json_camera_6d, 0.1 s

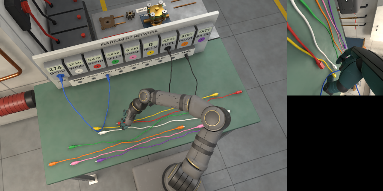R -107 117 1168, -60 7 80, -21 95 -24, 21, tips 13 16 90, 13 63 91, 5 36 62. Base. Camera 1181, -1 -37 -93
{"arm": {"position": [-0.107, 0.117, 1.168], "rotation": [0.774, 0.314, 0.550, -0.215, 0.947, -0.238], "gripper": 0.021, "thumb": [0.013, 0.016, 0.090], "index": [0.013, 0.063, 0.091], "middle": [0.005, 0.036, 0.062]}, "base": [0.000, 0.000, 0.000]}

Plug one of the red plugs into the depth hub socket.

{"arm": {"position": [-0.111, 0.128, 1.188], "rotation": [0.771, 0.296, 0.564, -0.182, 0.951, -0.251], "gripper": 0.021, "thumb": [0.013, 0.016, 0.090], "index": [0.013, 0.063, 0.091], "middle": [0.005, 0.036, 0.062]}, "base": [0.000, 0.000, 0.000]}
